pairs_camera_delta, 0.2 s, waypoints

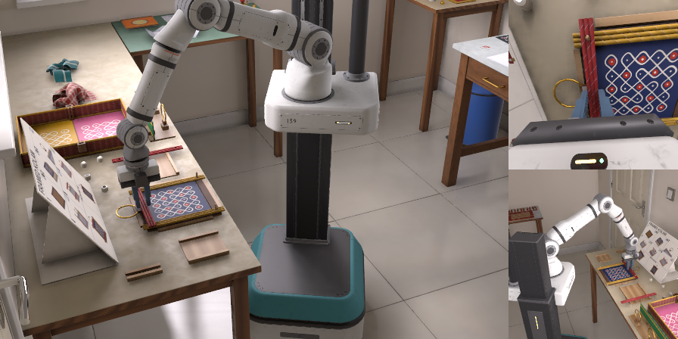R -320 93 1803, 3 85 52, 93 -22 29, 19. Base. Camera 1037, -2 -86 -52

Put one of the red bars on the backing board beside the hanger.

position x=+0 y=+2 z=+1 rotation rx=-0.1 ry=+0.0 rz=+0.1 grip=-19
